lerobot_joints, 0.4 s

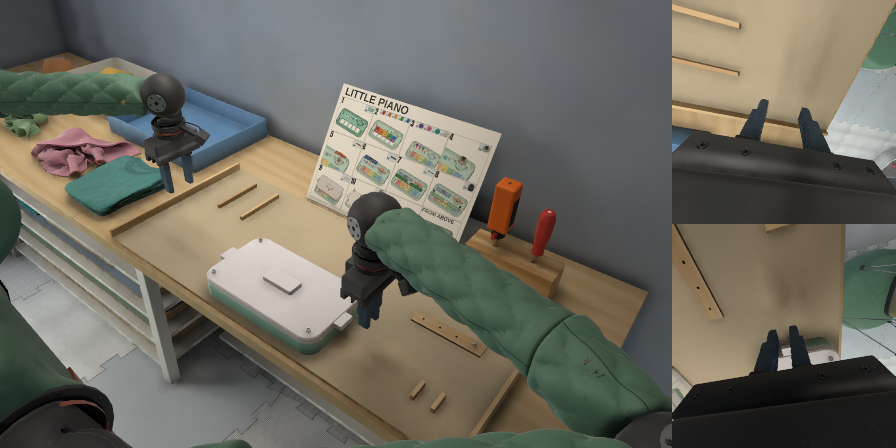R joints 107 53 -102 129 99 -84 -19, 591 -179 92, 0 0 -100, -100 -6 0, 16. L joints 114 73 -105 126 -80 92 -34, 593 379 129, 0 0 -100, -100 -6 0, 43. Torso joints 460. Camera 33 -596 802, 60 54 -59, 67 -74 1
{"right_j1.pos": 107.0, "right_j2.pos": 52.6, "right_j3.pos": -102.5, "right_j4.pos": 128.5, "right_j5.pos": 98.6, "right_j6.pos": -84.2, "right_j7.pos": -19.3, "right_grip.pos": 15, "left_j1.pos": 113.9, "left_j2.pos": 73.0, "left_j3.pos": -105.4, "left_j4.pos": 126.0, "left_j5.pos": -80.5, "left_j6.pos": 91.8, "left_j7.pos": -34.4, "left_grip.pos": 39, "t1.pos": 459.6}

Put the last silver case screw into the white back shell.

{"right_j1.pos": 106.9, "right_j2.pos": 56.8, "right_j3.pos": -103.6, "right_j4.pos": 119.8, "right_j5.pos": 98.1, "right_j6.pos": -85.7, "right_j7.pos": -32.1, "right_grip.pos": 18, "left_j1.pos": 113.9, "left_j2.pos": 73.0, "left_j3.pos": -105.4, "left_j4.pos": 125.9, "left_j5.pos": -80.4, "left_j6.pos": 91.9, "left_j7.pos": -34.5, "left_grip.pos": 39, "t1.pos": 459.0}
